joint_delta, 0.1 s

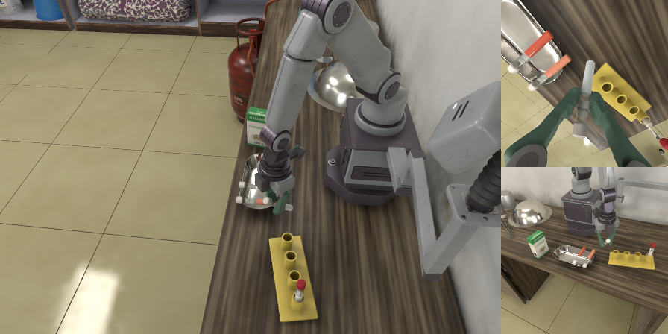R joints -42 37 126 2 19 3, 252 228 928, -3 -1 -100, -60 80 1, 15. Camera 242 753 1615, 9 -68 -73, -99 -11 -2

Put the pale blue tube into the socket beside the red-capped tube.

R433465561476355509495
